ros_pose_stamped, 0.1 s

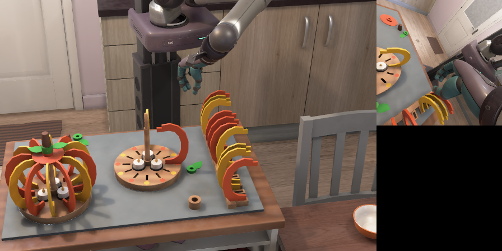R 442 -69 211, -4 5 -100, -91 -41 2, 18, tips 15 30 124, 23 63 125, 7 63 125, -10 40 66, -22 39 59. Base. Camera 1829 -633 1076, -77 31 -56, 37 93 1
pose: {position: {x: 0.4424, y: -0.0692, z: 0.2111}, orientation: {x: -0.838, y: 0.544, z: 0.029, w: 0.009}}
gripper: {position: 0.0182}
thumb: {thumb_x: 0.0153, thumb_y: 0.0300, thumb_z: 0.1242}
index: {index_x: 0.0235, index_y: 0.0630, index_z: 0.1253}
middle: {middle_x: 0.0065, middle_y: 0.0634, middle_z: 0.1253}
ring: {ring_x: -0.0099, ring_y: 0.0402, ring_z: 0.0659}
little: {little_x: -0.0216, little_y: 0.0393, little_z: 0.0594}
base: {forward: 0.0000, left: 0.0000, turn_left: 0.000}

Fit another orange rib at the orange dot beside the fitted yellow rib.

pose: {position: {x: 0.4345, y: -0.0317, z: 0.2056}, orientation: {x: -0.782, y: 0.622, z: 0.020, w: 0.007}}
thumb: {thumb_x: 0.0153, thumb_y: 0.0290, thumb_z: 0.1239}
index: {index_x: 0.0236, index_y: 0.0635, index_z: 0.1255}
ring: {ring_x: -0.0099, ring_y: 0.0402, ring_z: 0.0657}
little: {little_x: -0.0214, little_y: 0.0393, little_z: 0.0595}
